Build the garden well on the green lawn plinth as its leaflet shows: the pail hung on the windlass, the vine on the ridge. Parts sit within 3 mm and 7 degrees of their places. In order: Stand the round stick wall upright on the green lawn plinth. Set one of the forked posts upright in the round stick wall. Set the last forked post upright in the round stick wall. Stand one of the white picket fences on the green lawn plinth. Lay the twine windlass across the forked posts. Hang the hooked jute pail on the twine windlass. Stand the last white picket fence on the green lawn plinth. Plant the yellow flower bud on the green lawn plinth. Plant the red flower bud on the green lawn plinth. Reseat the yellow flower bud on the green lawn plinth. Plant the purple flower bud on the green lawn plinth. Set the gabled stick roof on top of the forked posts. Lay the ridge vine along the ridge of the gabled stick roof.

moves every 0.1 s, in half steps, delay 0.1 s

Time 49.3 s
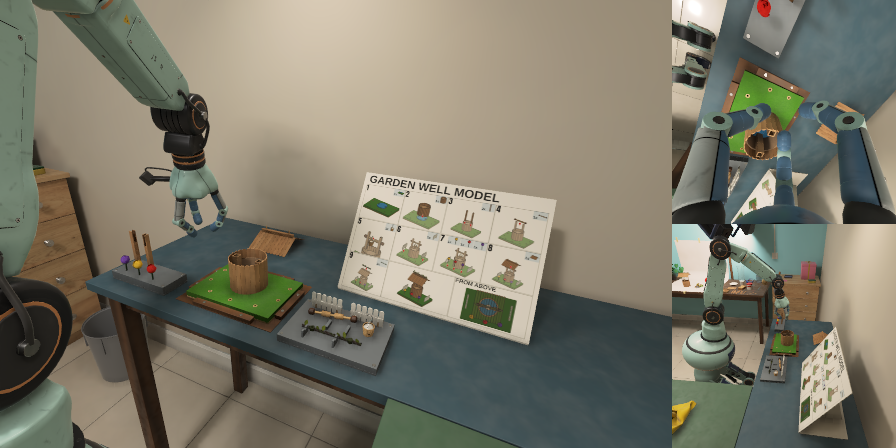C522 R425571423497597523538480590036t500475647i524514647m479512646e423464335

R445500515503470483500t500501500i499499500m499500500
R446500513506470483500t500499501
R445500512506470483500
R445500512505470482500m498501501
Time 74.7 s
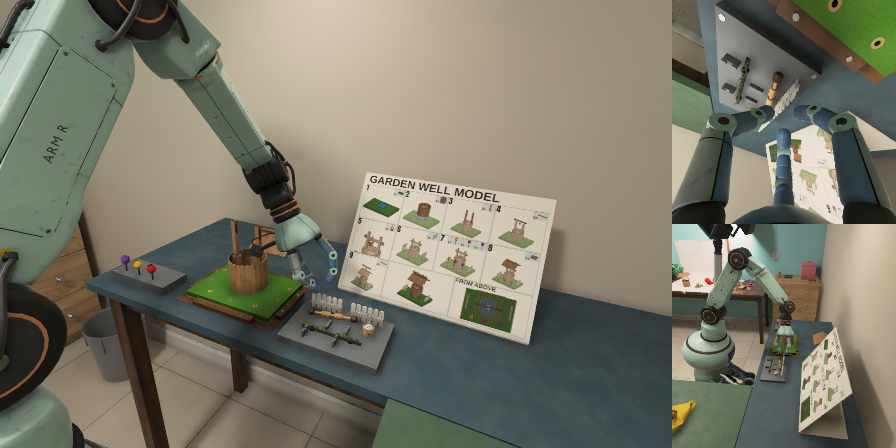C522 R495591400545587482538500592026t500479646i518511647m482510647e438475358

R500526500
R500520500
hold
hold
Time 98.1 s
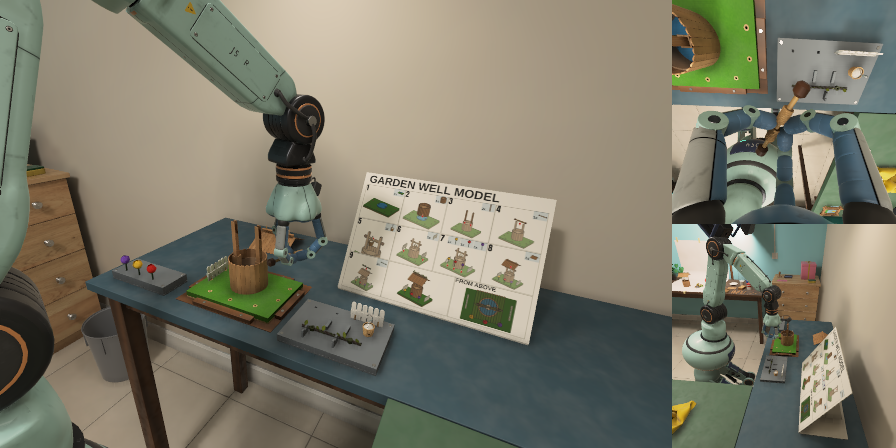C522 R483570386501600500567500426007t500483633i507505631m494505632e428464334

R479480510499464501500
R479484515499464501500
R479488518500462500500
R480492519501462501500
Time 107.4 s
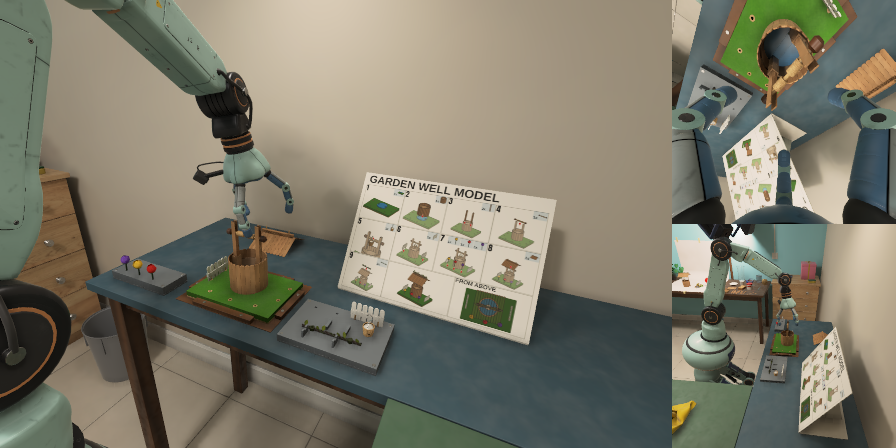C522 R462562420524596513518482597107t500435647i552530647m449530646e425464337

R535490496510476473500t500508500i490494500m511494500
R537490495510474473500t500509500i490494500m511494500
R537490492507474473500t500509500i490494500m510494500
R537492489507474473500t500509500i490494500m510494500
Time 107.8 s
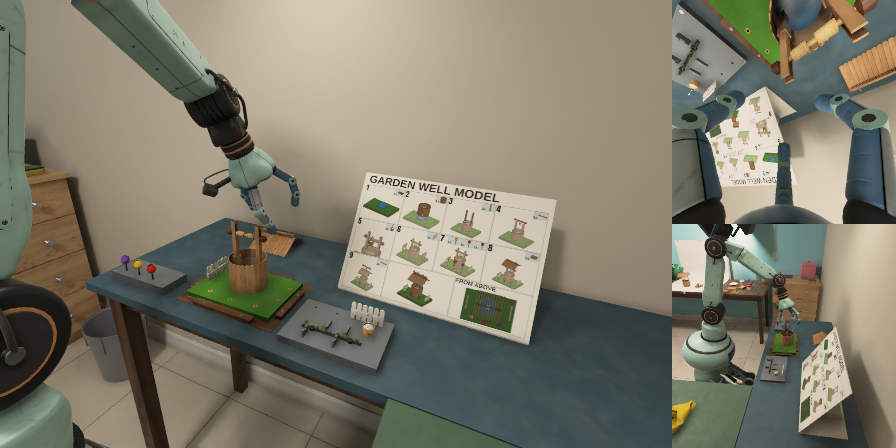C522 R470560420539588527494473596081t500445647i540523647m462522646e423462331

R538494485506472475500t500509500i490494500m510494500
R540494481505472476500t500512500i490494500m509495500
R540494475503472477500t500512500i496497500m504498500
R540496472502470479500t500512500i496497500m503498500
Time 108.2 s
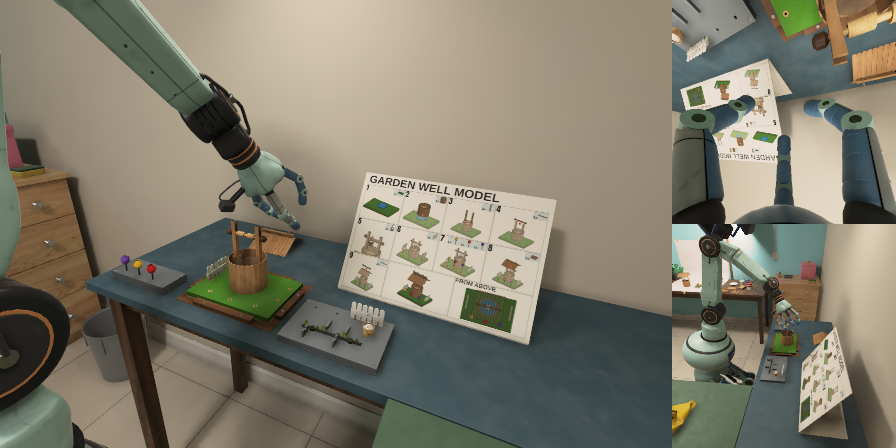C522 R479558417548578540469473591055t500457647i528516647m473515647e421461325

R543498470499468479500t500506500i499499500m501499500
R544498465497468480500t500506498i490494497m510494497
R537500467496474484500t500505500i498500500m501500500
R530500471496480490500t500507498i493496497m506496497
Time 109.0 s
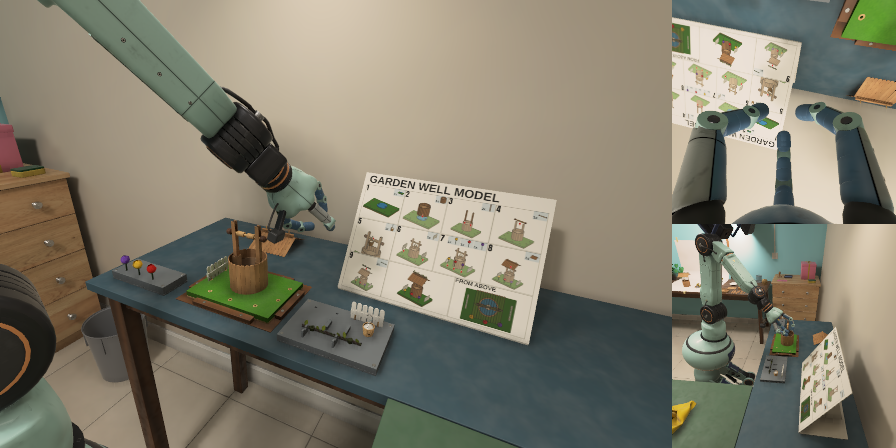C522 R495558404545568558429488570037t500471646i522512646m478512646e417461322

R530534451487466498500t500501500
R525540454486466503500
R520542455484466507500
R521544455486468511500
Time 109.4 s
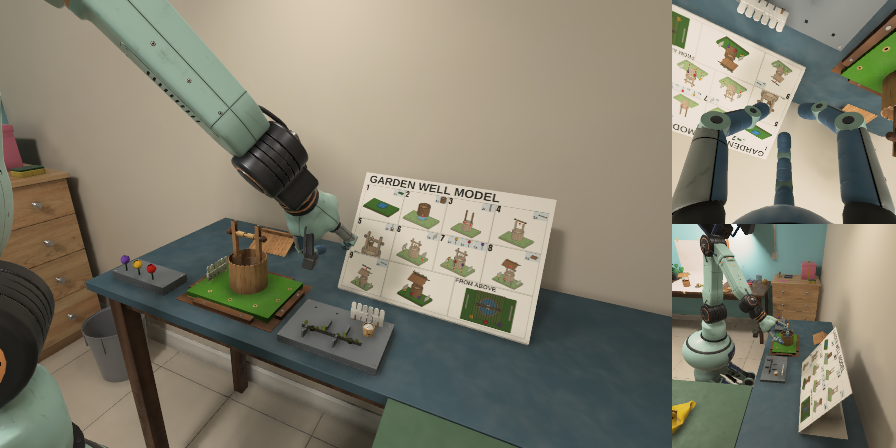C522 R501565394532572561413496550038t500472647i523513646m477514647e423462328

R518542458486470514500
R515542461486468517500
R515540463486468517500
R513538468486470517500
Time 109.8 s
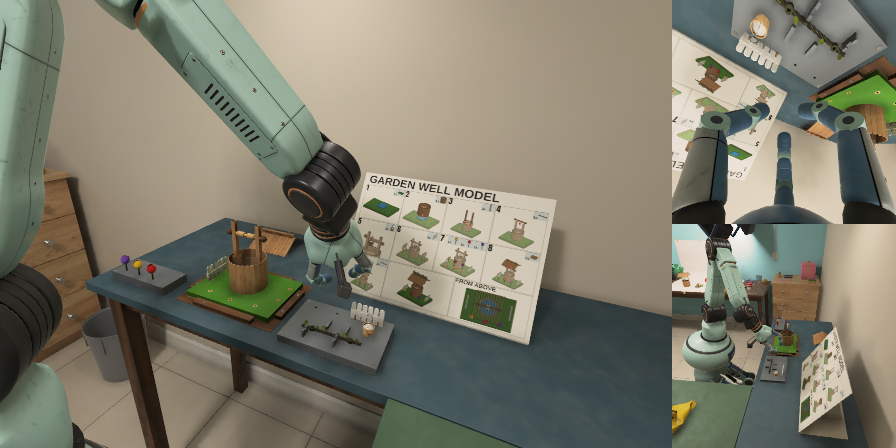C522 R504575384509581558404491528038t500472647i523513646m477514647e437465333

R512534469487472515500
R510530473488474514500
R510524479490478513500
R507518485491484508500
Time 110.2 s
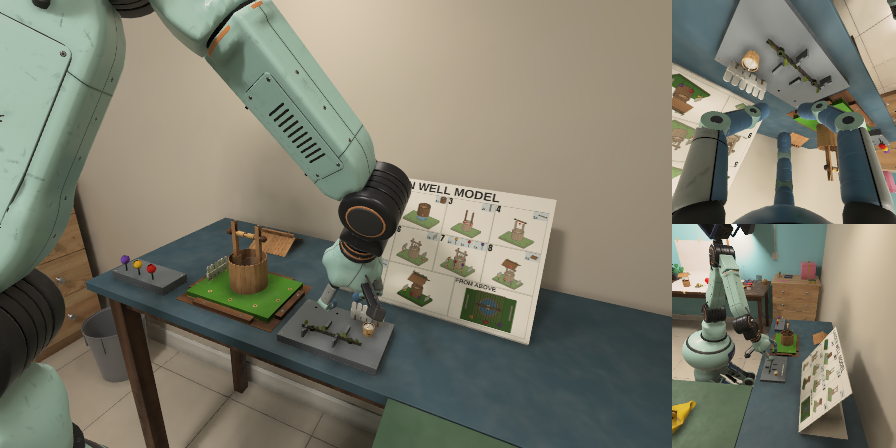C522 R506583377487586549402481507038t500472647i523513646m477514647e451470335

R504514490494488506500
R503508494497492503500
hold
hold
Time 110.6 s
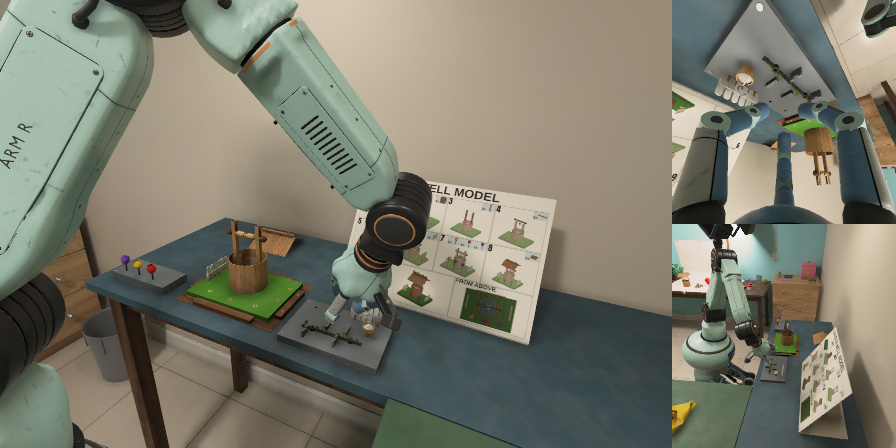C522 R507586374478587543403476499038t500472647i523513646m477514647e457474336

hold
hold
R521502513500504500500
R542504523499506501500
R551510526499506501500
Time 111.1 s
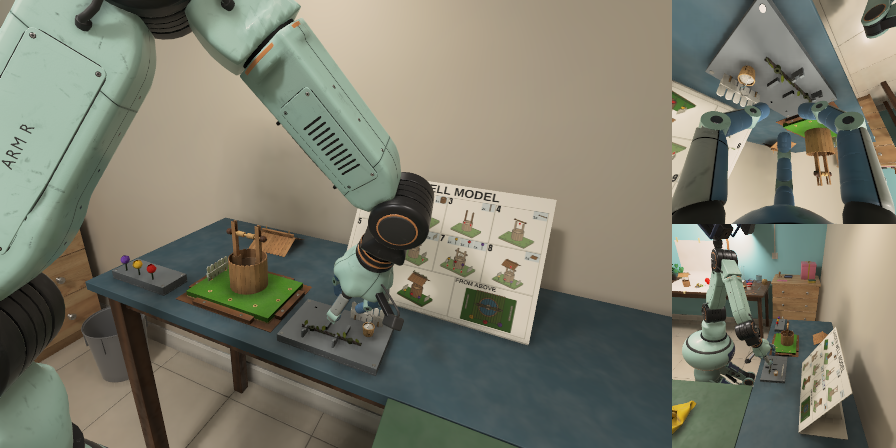C522 R509586376479587544403476500038t500472647i523513646m477514647e458474337

R549516525500506500500
R534526517501506499500
R517536509
R506540503
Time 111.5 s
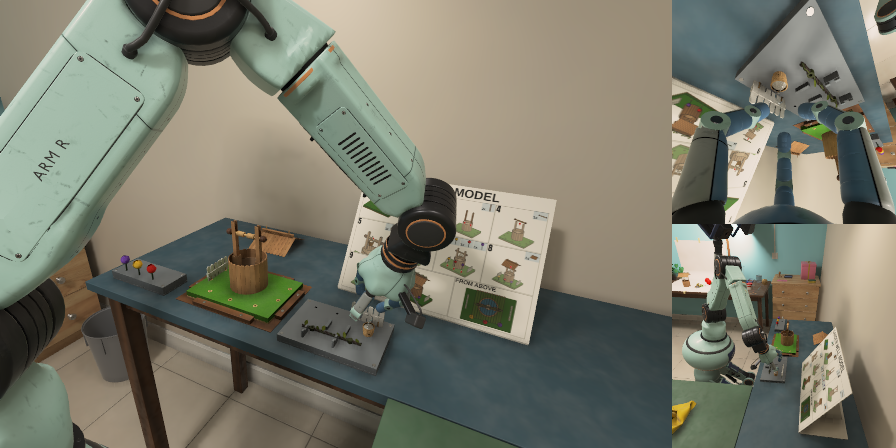C522 R519590381480587544403476504038t500472647i523513646m477514647e466480339

R500538500
R499534499
R500528500
R500516500
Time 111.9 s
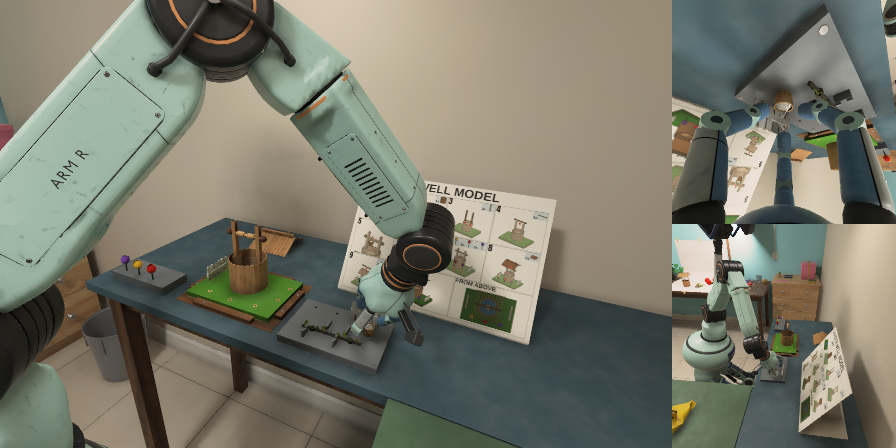C522 R520598381480587544403476504038t500472647i523513646m477514647e470483341

R500504500
hold
hold
Rt500508500i496497501m493504501
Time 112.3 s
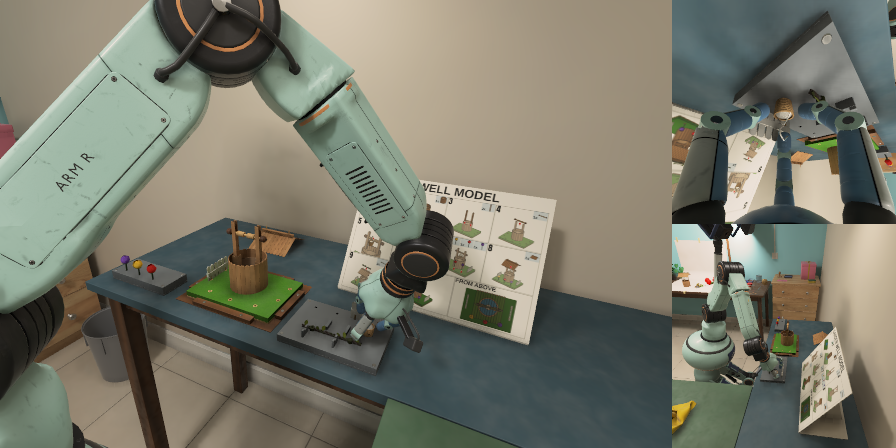C522 R520600381480587544403476504038t500472647i523514646m477514647e471484341

Rm490505502
Rm490505502
Ri496498500m490505502
Rt500501500i497499499m490506501
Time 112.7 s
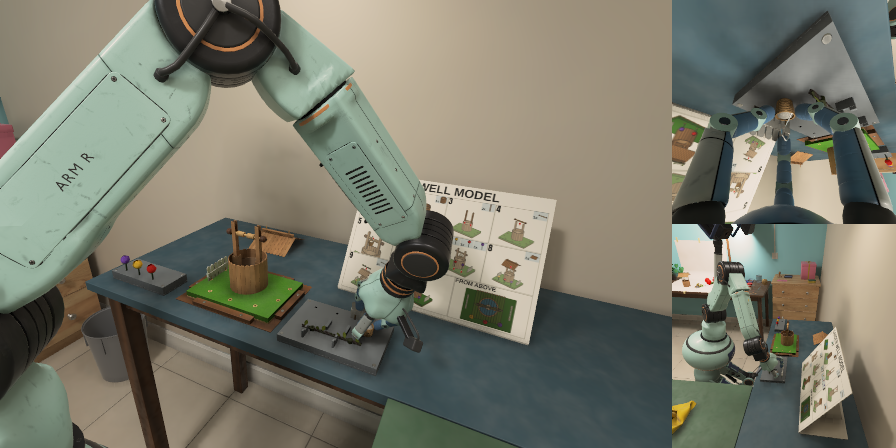C522 R520600381480587544403476504037t500480647i520511647m469518648e471484341

Rt500502500i496498499m490506501
Rt500503499i496498498m490506500
Rt500504498i497497497m489505500
Rt500504498i498497498m488503500
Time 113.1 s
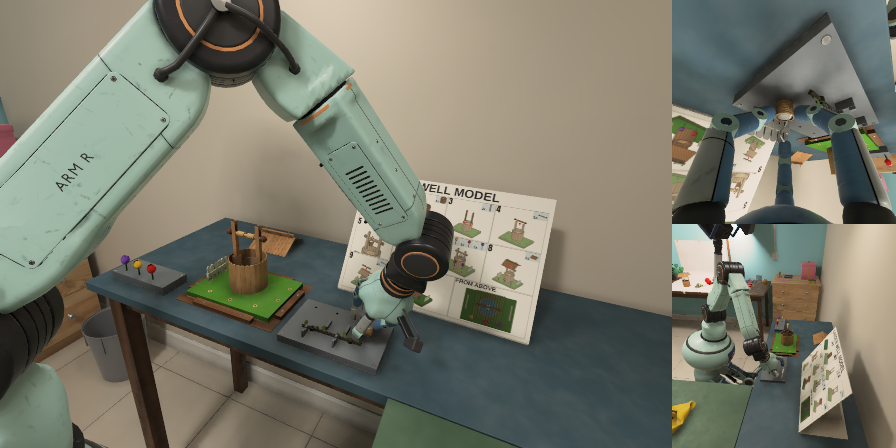C522 R520600381480587544403476504041t500480647i518511647m461524649e471484341

Ri500496498m487501500
Ri500496499m486500499
hold
R500500503500504500500
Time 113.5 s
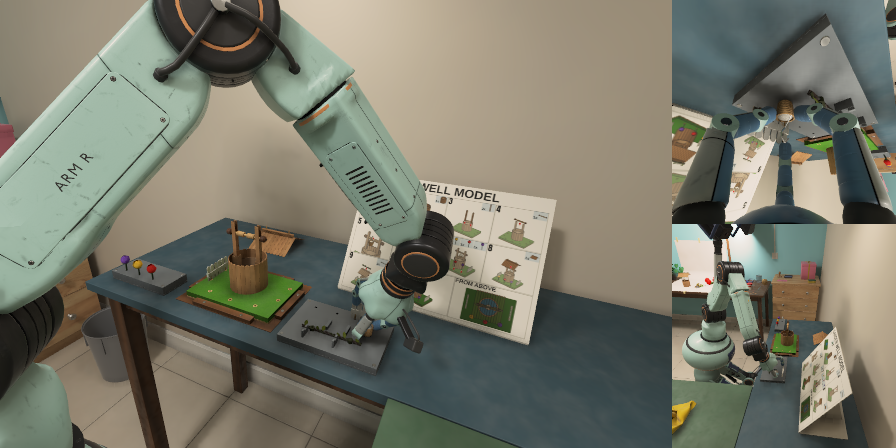C522 R520600380480587544403476504043t500482646i519510646m459526649e471484341

R500496503500514500500t500499501i499501501m491507499
R500492500500526500500t500498501i498501501m492509498
R499492499500534500500t500497501i497501501m492509498
R499496499500534500500i497500501m493505499
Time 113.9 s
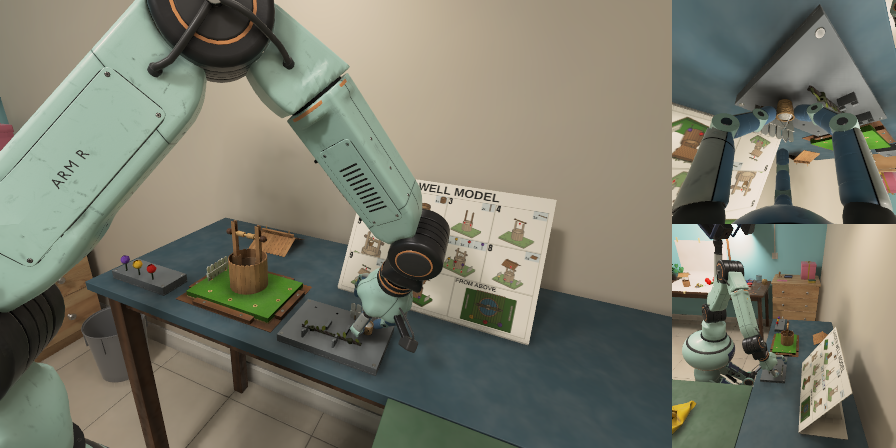C522 R520599381485587546404476514053t500481647i519511647m445530648e469483341

R500498500500534500500t500501500i499499500m496503500
R500500500500532500500i501499500m497502500
R500500500500520500500t500502499i502499499m497502500
Rt500503499i503499499
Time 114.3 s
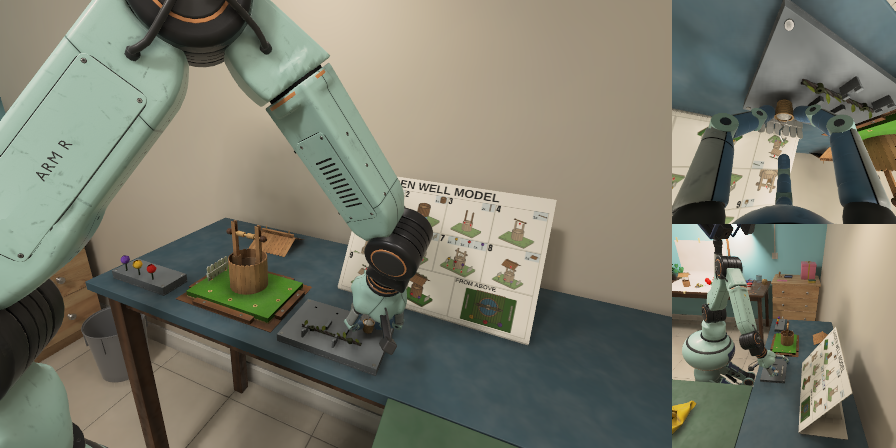C522 R520598381497587549411476538059t500480647i517511648m438536647e465479340

Rt500503498i504499499
R500500500500504500500t500503498i502498499
R499500499501518499500i500498499
R499500499503530497500t500501500i496498499
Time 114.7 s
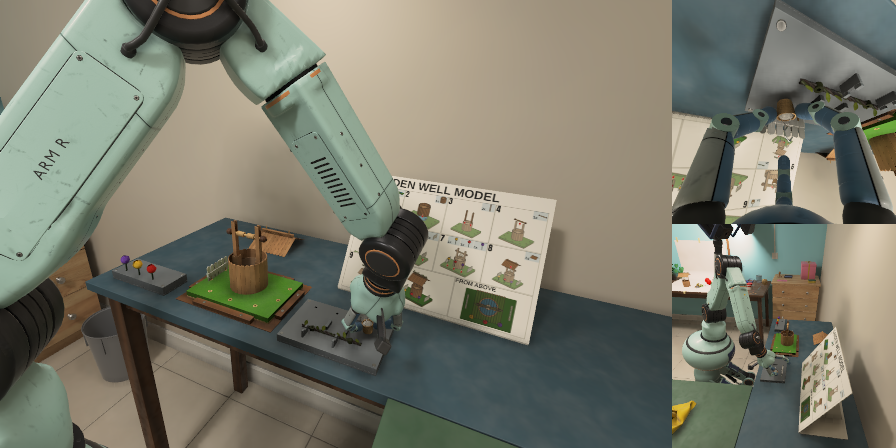C522 R520598381499587549413476542062t500482646i522511647m435537647e464479340

R497500497503534497500t500499501i493498498
R497500497500536497500
R499500499500536497500
R499500499503534497500
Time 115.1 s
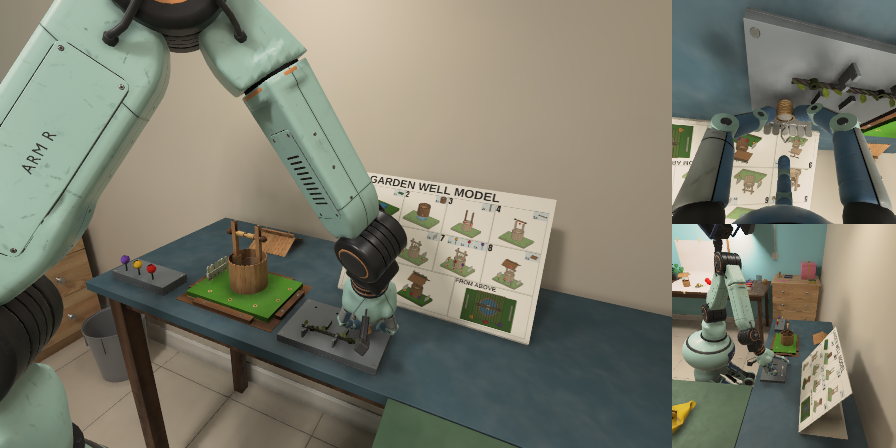C522 R520598380513586549425476562060t500481647i518511646m435537647e460476340

R500500497503534497500
R499502496500532497500
R497506500500524497500
R499508501501514499500
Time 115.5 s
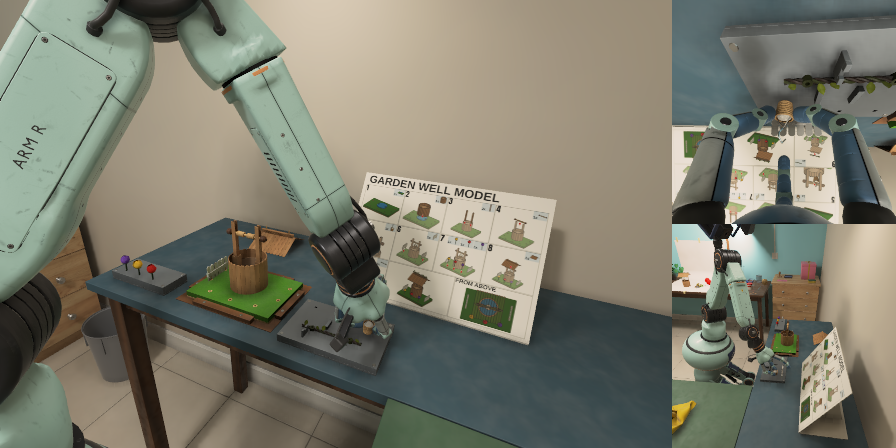C522 R520599380527585545443476579060t500480647i517510646m435537647e455474341

R499506499
hold
R500500500
hold
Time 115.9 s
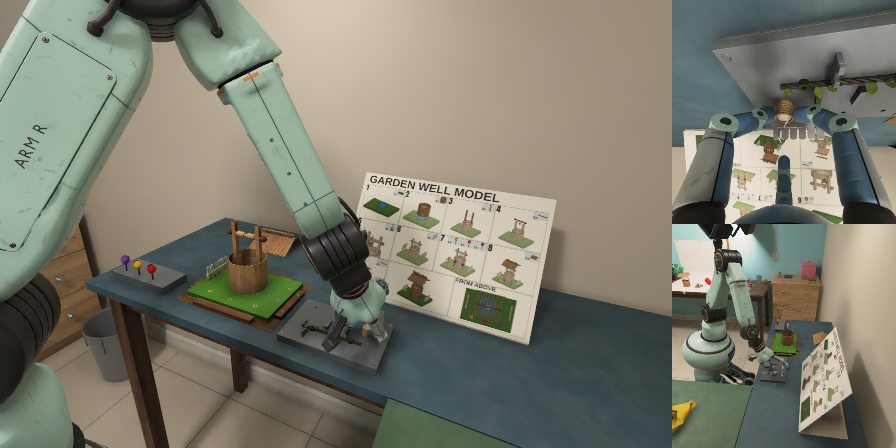C522 R520600380530585544448476582060t500480647i517510646m435537647e455474341

Rt500494499i504502499
Rt500495498
Rt500495498
Rt500493500i506504501
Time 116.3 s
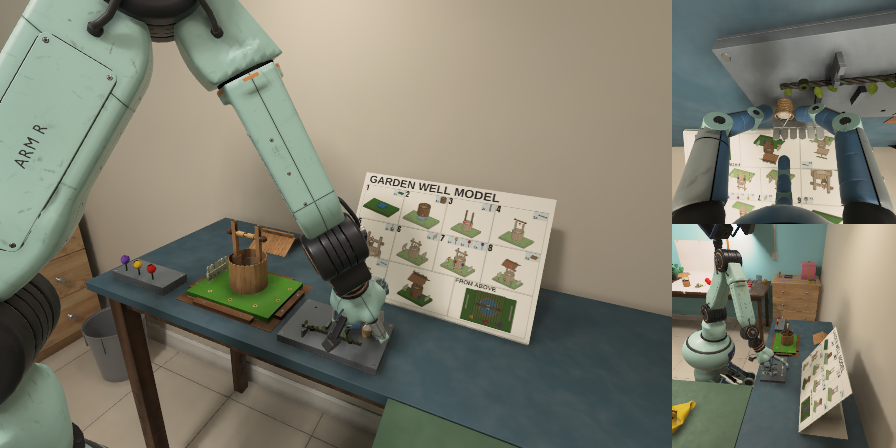C522 R520600380530585544448476582065t500476645i519512645m435537647e455474341

Rt500495502i505503502
Rt500498502i504502502
hold
Rt500501500
hold
Ri500499500
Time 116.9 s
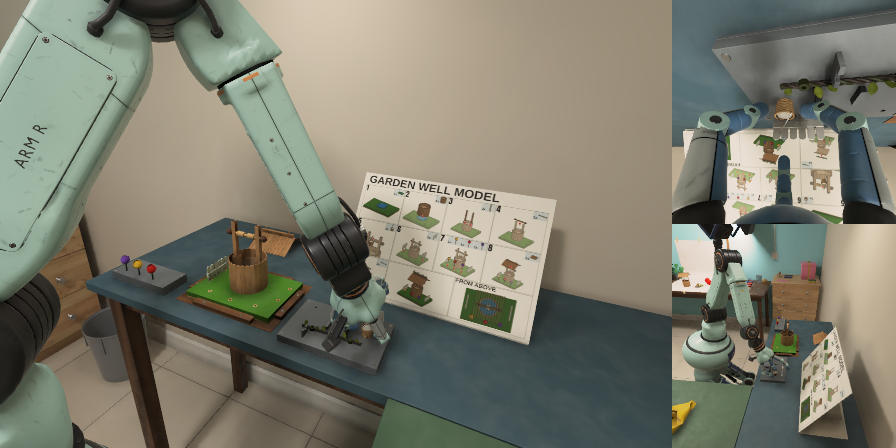C522 R520600380530585544448476582072t500472647i525514647m435537647e455474341

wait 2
R501500501501486501500
R501498501501470501500
R501498499501464501500
R500500497501464501500
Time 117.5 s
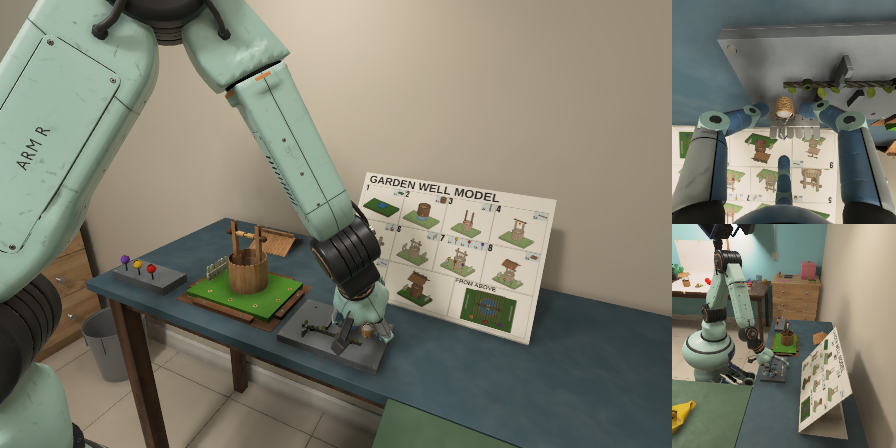C522 R520599380523585548436476573072t500472647i525514647m435537647e457475341

R500500497501464501500
R503500500501462501500
R503502500503462503500
R500502500504464501500
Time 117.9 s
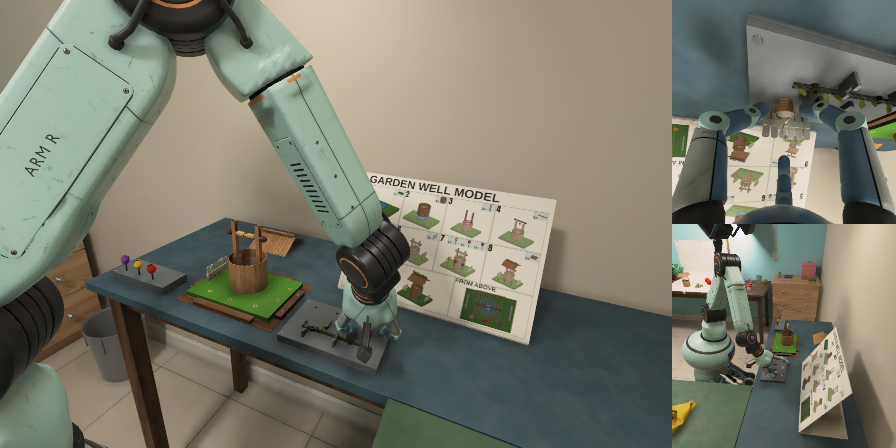C522 R520600380507584553419474552072t500472647i525514647m435537647e462477339

R500502500503464500500
R501502501501464501500
R501502501501466501500
R500502500501472501500
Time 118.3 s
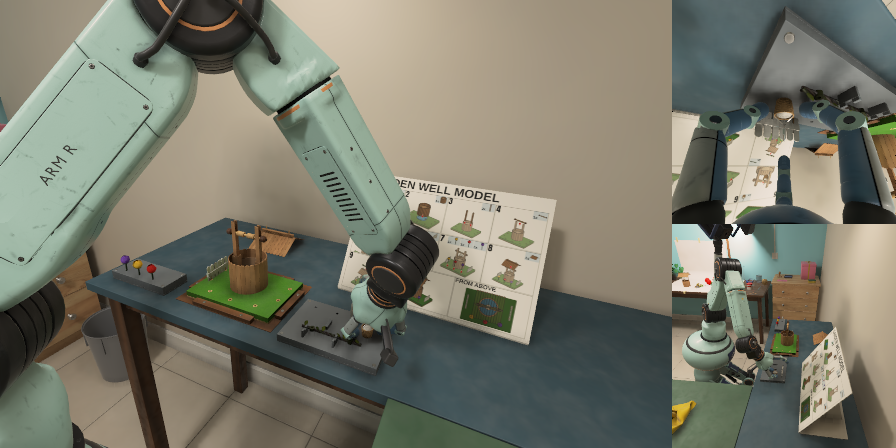C522 R519600380492584554408473528072t500472647i525514647m435537647e468481339

R500502500501484501500
hold
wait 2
Rt500507500i495497500
hold
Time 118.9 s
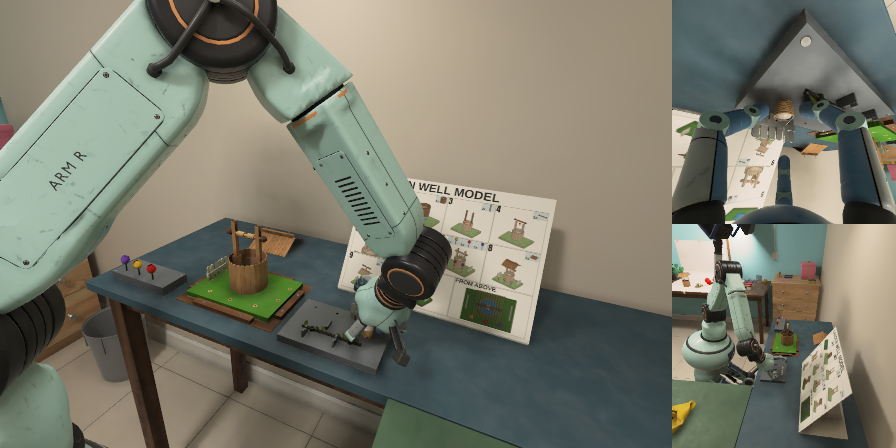C522 R519600380486583554406472518072t500472647i525514647m435537647e471483339

Rt500508500i495497500
Ri496498500
Ri498499500
Ri498499500
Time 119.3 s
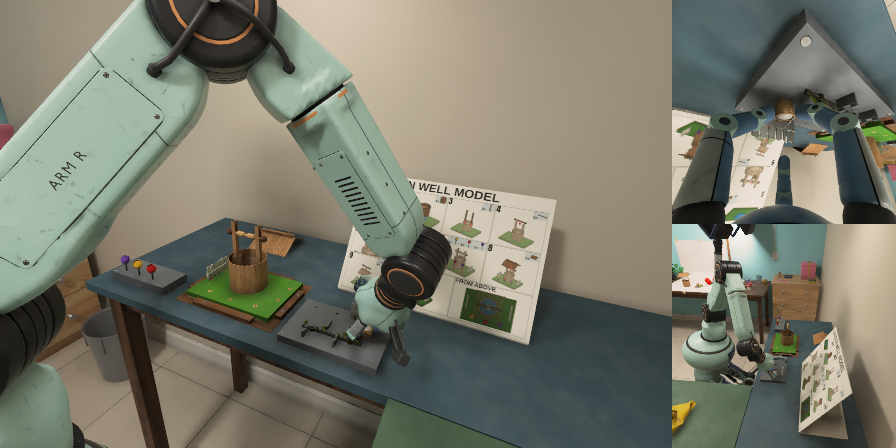C522 R519600380486583554406472518062t500480647i520511647m435537647e471483339

Rt500502499i497498499
Ri496498499
Rt500503499i496497498
hold
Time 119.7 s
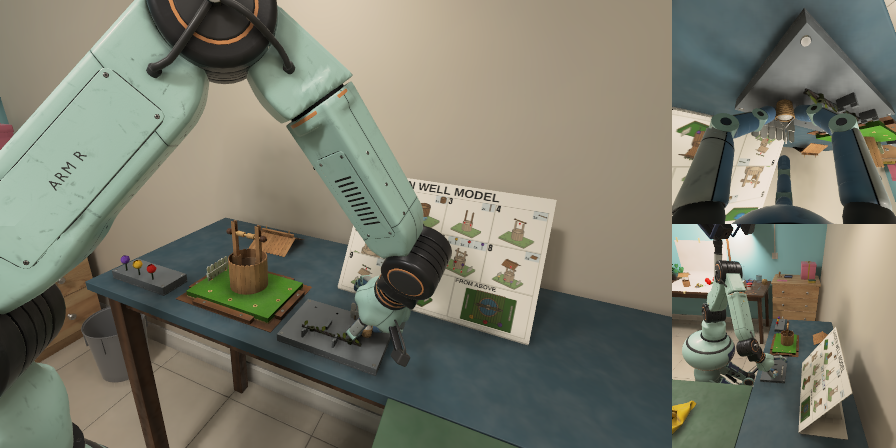C522 R519600380486583554406472518061t500481647i518511647m435537647e471483339

Ri497496498
hold
R500496500
R500480500
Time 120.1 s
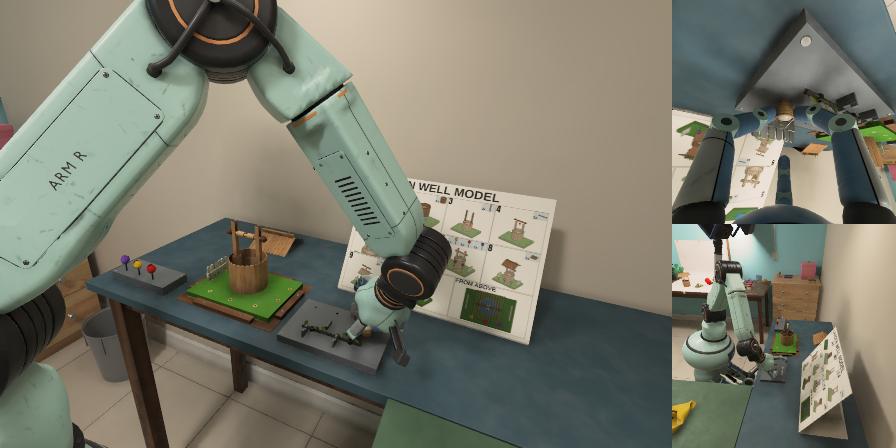C522 R519600380486583554406472518060t500481647i517510646m435537647e471483339

R497466500500502500500
R489466505501508496500
R477474511504516490500
R462480518506522486500
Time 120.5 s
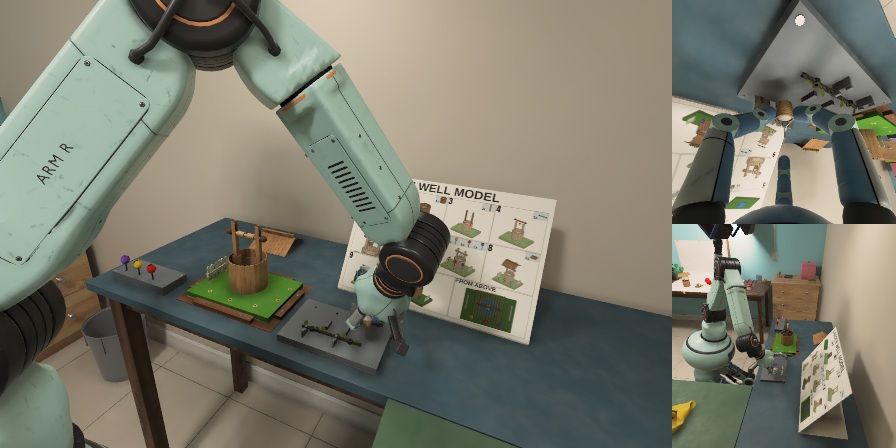C522 R518594381488583555406473520060t500481647i517510646m435537647e467480338

R449482525506526483500
R437484530503528480500
R432482533500528477500
R427480534495524477500
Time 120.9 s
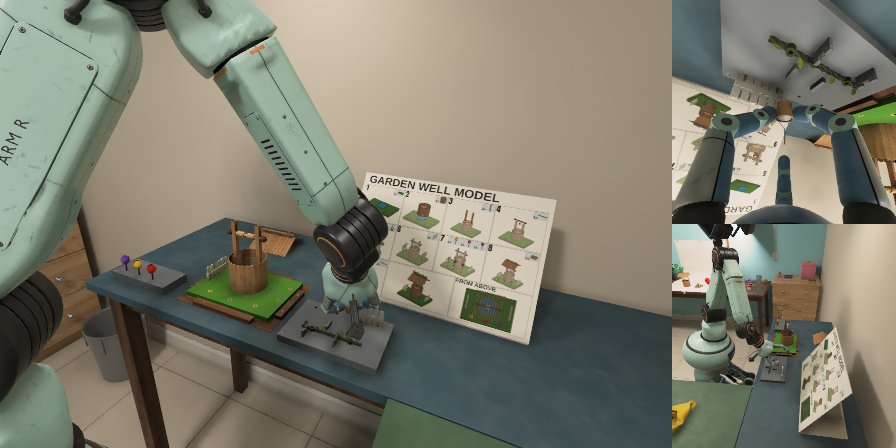C522 R508590386510581558409484537059t500481647i517510646m435537647e451471338

R426480536492520480500
R424480537489516486500
R423480538487516493500
R426480538487516498500
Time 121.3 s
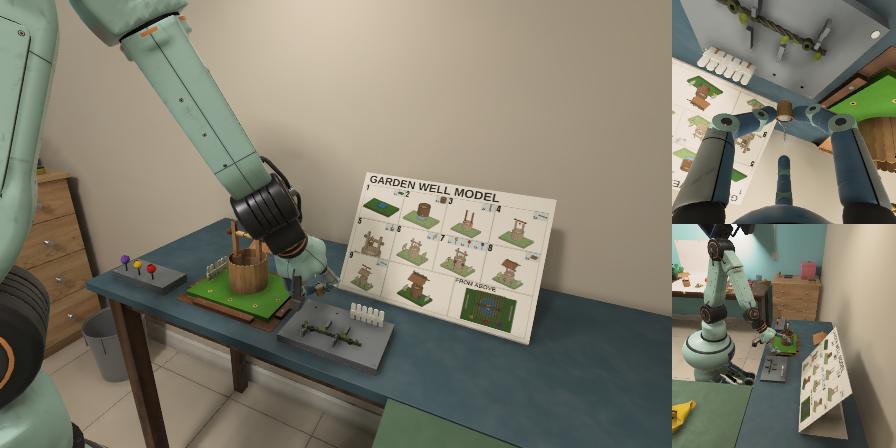C522 R493586394531581550415500552059t500481646i517510646m435537647e431464335

R427482537487514504500
R432484539489514505500
R427482540489516508500
R424482543486518514500
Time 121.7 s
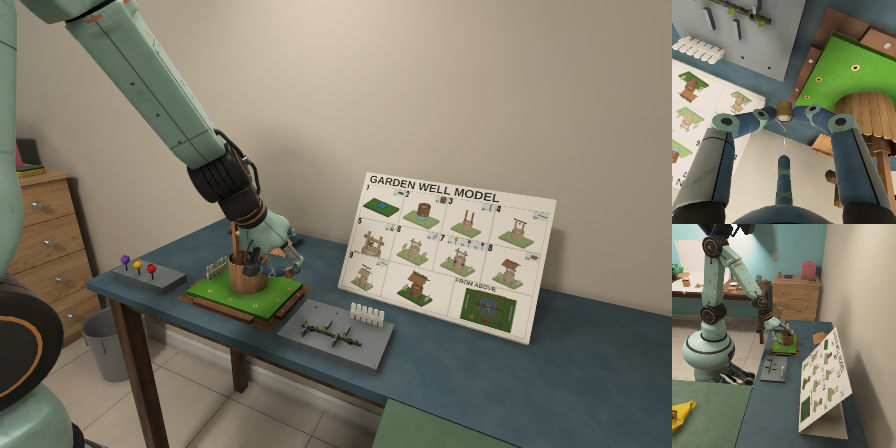C522 R477581401536585538421505562059t500481646i517510646m435537647e423462330

R429484538486518522500
R439486534485518528500
R447486532487518529500
R456488526490514530500
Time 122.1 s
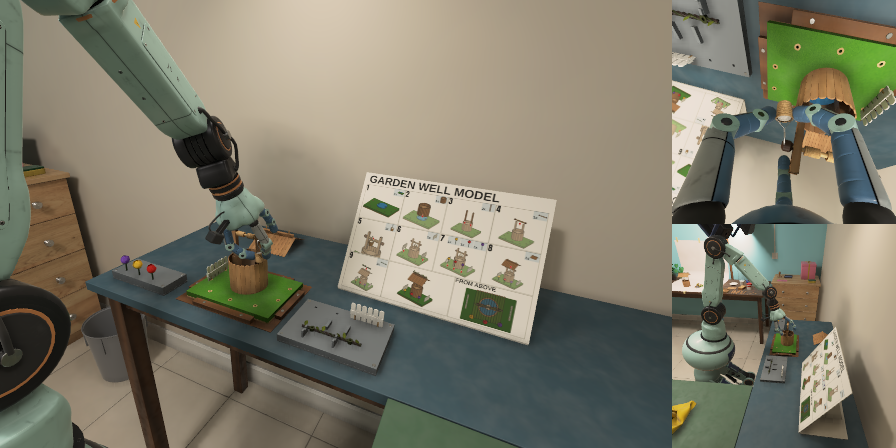C522 R461577409527593524431502572059t500481646i517510646m435537647e423463331

R466490522493512527500
R477492517495508521500
R486496511497506517500
R490496507498504513500
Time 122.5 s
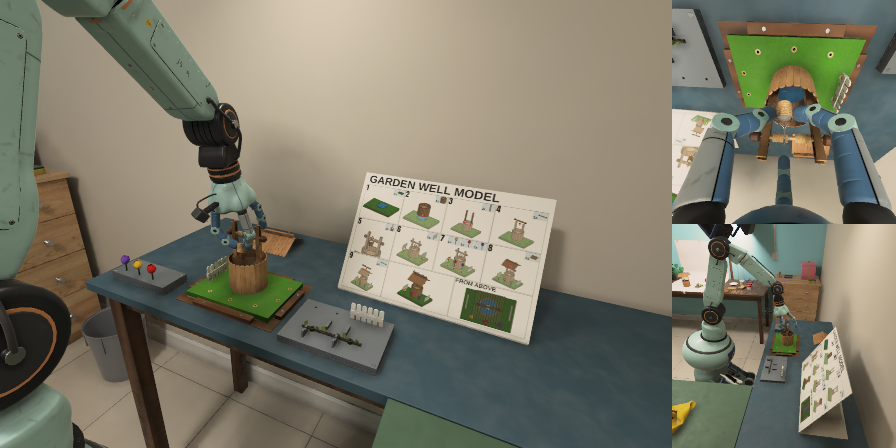C522 R452575413511598516438494578059t500481646i517510646m435537647e424464336

R496498504
hold
hold
hold
hold
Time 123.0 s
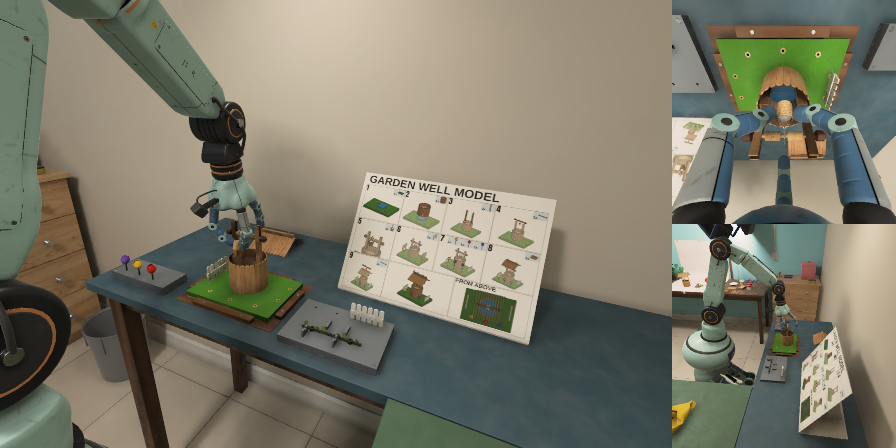C522 R450575414506599515439492579059t500481646i517510646m435537647e425464337

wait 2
R503502500503502494500
R504506501507504490500
R504506504509504492500
R503504506
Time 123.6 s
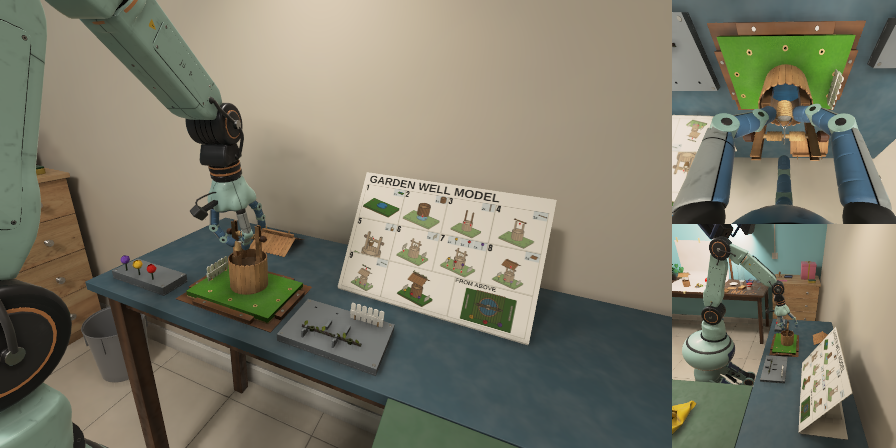C522 R451575415510598517440492580059t500481646i517510646m435537647e425464336

R503502509503500497500
R503504509
R503504506
R504504507
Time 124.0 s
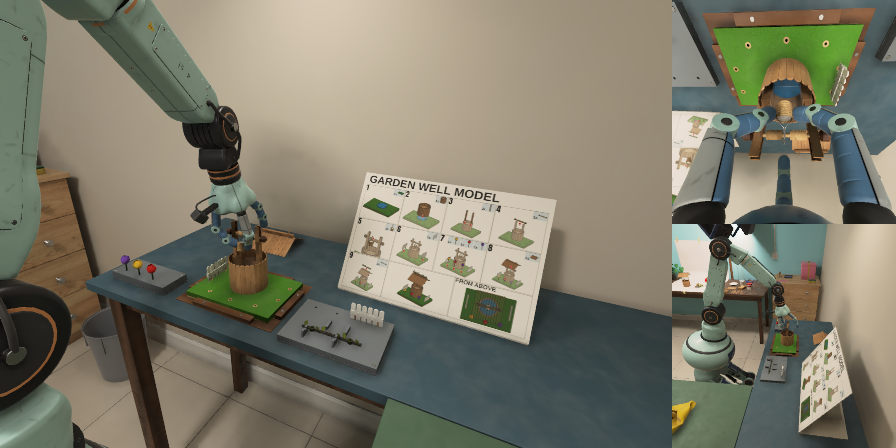C522 R452576416512597520441491580059t500481646i517510646m435537647e425464337

R503504506
R501504504
R500506503
R501506501
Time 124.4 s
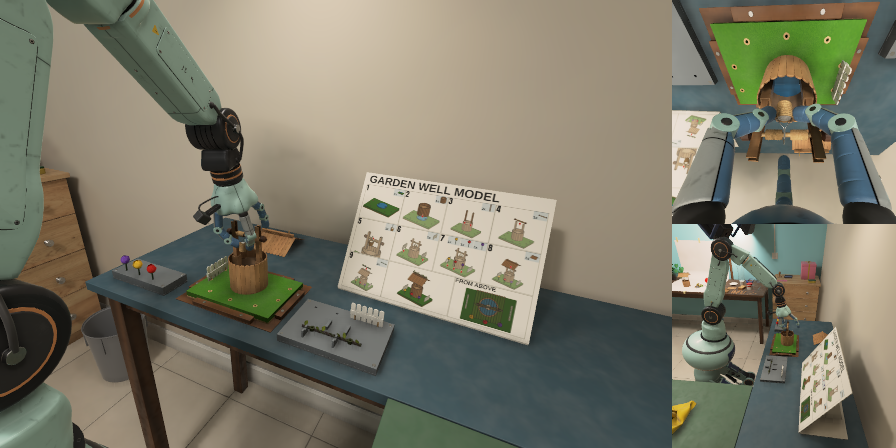C522 R452577418512597520441491580059t500481646i517510646m435537647e425465338

hold
R500500500
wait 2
R499500501
R497502500
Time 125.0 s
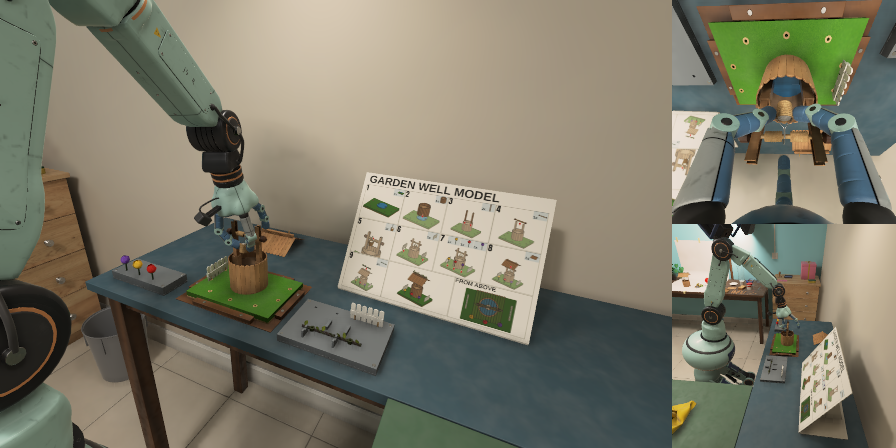C522 R452578418512597520441491580059t500481646i517510646m435537647e425465339

hold
R500500500
hold
hold
Rt500493500i504502500
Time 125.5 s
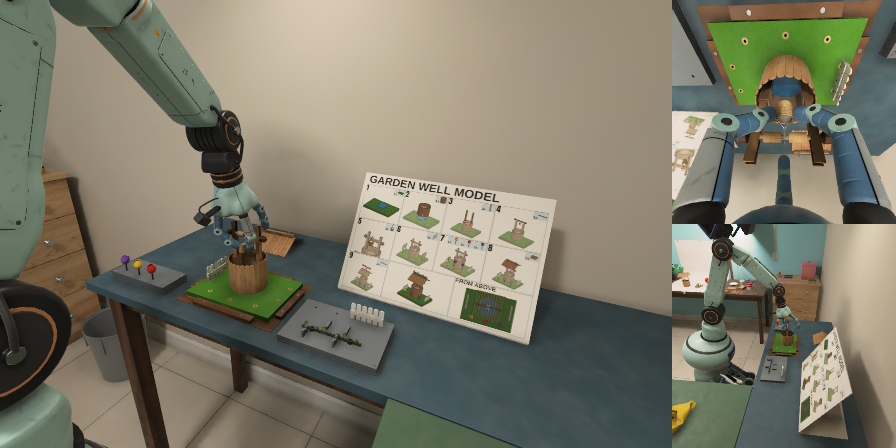C522 R452578418512597520441491580059t500481646i517510646m435537647e425465339

Rt500494499i505503500
Rt500495498i504502499
Rt500497500i503502500
Rt500499501i501501501
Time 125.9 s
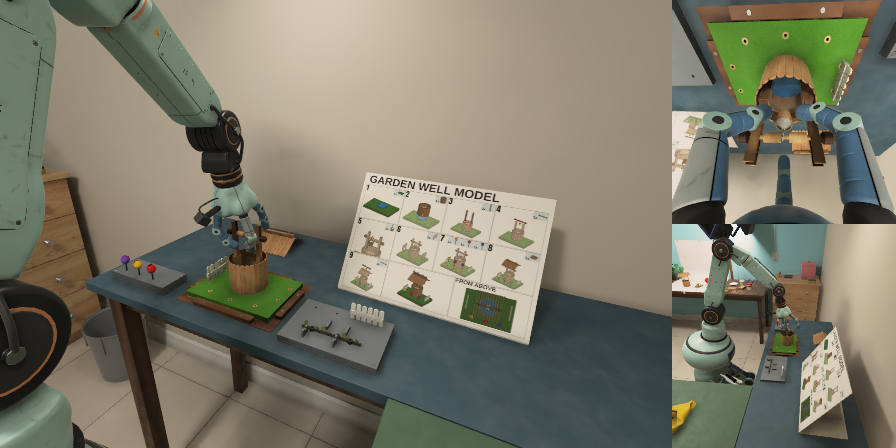C522 R452578418512597520441491580066t500476645i521512645m435537647e425465339

Ri500500501
hold
Rt500501500
hold
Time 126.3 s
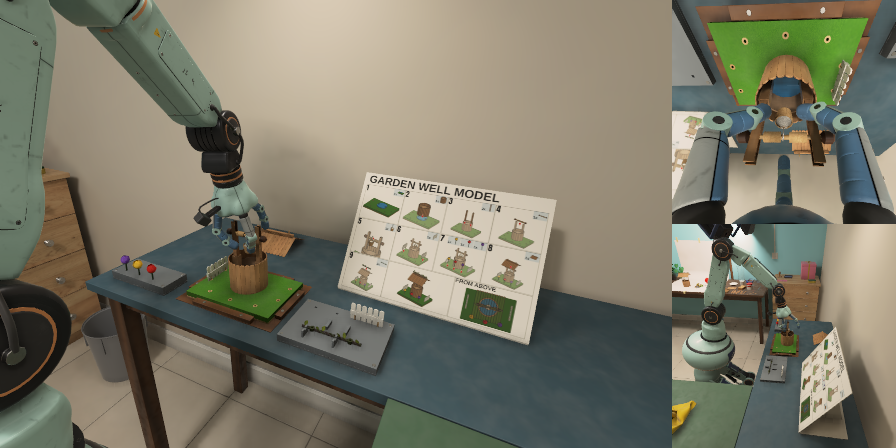C522 R452578418512597520441491580067t500475646i521512646m435537647e425465339

hold
R495498486
R489494474
R488484473
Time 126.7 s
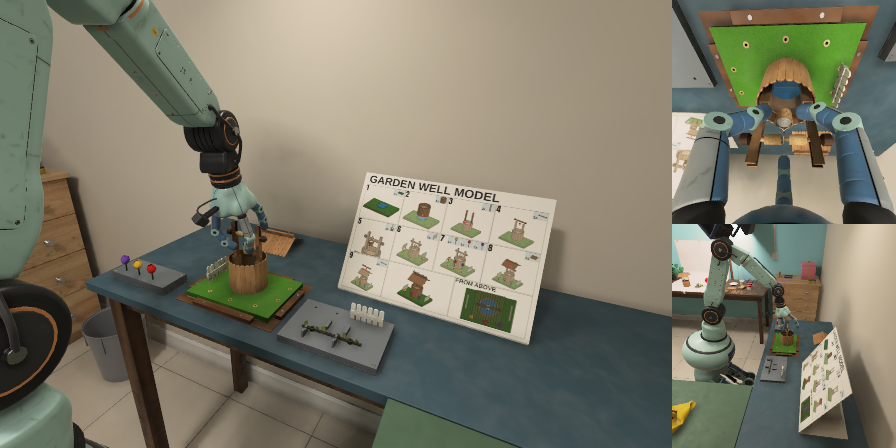C522 R451578416512597520441491580067t500475646i521512646m435537647e425464338

R490474476499500501500
R493462482
R496454487
R496460493
